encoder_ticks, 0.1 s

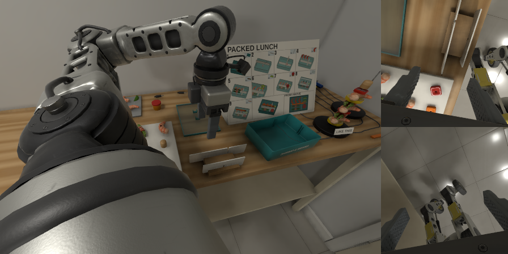R joints 149 64 -121 118 -58 100 -100, 329 -279 268, 0 0 -100, -50 -87 0, 110. L joints 102 87 -83 138 105 -102 36, 269 306 161, 0 0 -100, -29 -96 0, 70. Torso joints 402. Base. Head 59 43. Camera 82 72 421, 38 63 -68, 86 -51 0
3747,2778,668,3388,1383,3186,905,110,3208,3037,1100,3622,3238,890,2458,70,402,0,0,2048,2722,2533

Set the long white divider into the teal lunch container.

3747,2777,668,3387,1383,3186,905,110,3188,3036,1086,3625,3211,913,2457,30,402,0,0,2048,2722,2532
